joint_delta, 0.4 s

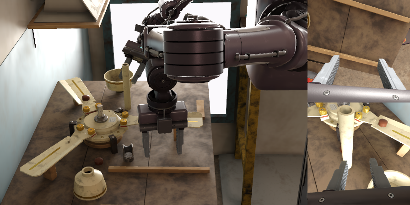R joints 91 83 -128 98 -12 32 -137, 483 -315 88, 41 70 -59, 90 -40 16, 38. L joints 112 47 -120 132 -70 2 -88, 346 168 143, 0 -1 -100, -98 -18 0, 67. Torso joints 750. Base. Camera 290 1168 861, 6 -86 -50, -100 -6 -3

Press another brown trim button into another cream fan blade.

R552539549708276233356500 L499499499496501501497500 B500500500
